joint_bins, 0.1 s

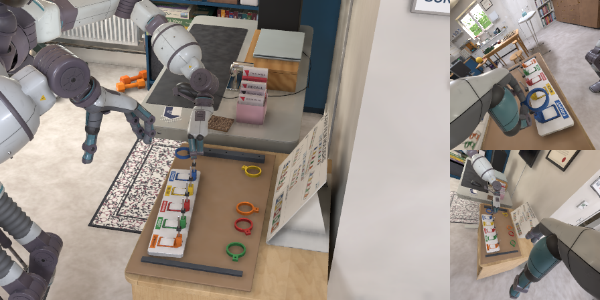R joints 82 91 -29 130 111 -74 -1, 476 -342 524, 0 0 -100, 72 70 0, 119, tips 21 -14 152, 30 130 154, 6 130 155. L joints 111 62 -114 105 -56 41 111, 604 230 120, -1 -7 -100, -5 100 -7, 3, tips 25 -41 132, 27 -73 135, 9 -56 79. Torso joints 469. Camera 739 -1412 1230, -2 84 -55, 100 4 3

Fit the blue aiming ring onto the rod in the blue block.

128 129 128 128 128 129 128 255 128 128 128 128 128 128 128 128 128 124 127 129 126 130 126 125 0 128 128 128 128 128 128 128 128 128 128
